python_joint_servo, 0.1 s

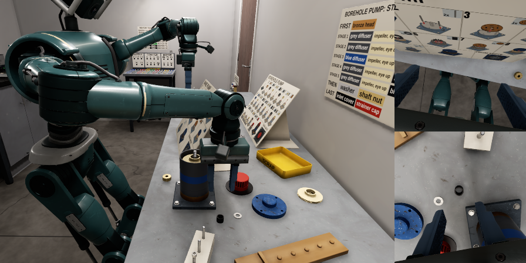R joints 91 56 -100 88 -89 81 -62, 500 -339 111, -1 0 -100, -100 -7 1, 42. L joints 116 33 -99 107 -68 89 -108, 404 101 280, 0 0 -100, 0 -100 0, 110. Torso joints 413. Base. Camera 433 -846 457, 1 93 -37, 100 0 1
right.servo_j([1.583, 0.984, -1.744, 1.535, -1.559, 1.415, -1.089])
right.gripper.move(0.042)
left.servo_j([2.021, 0.576, -1.720, 1.867, -1.183, 1.561, -1.879])
left.gripper.move(0.110)
torso.move(0.413)
base.move(0.000, 0.000, 0.000)

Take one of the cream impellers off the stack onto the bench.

right.servo_j([1.656, 0.997, -1.704, 1.619, -1.528, 1.514, -1.073])
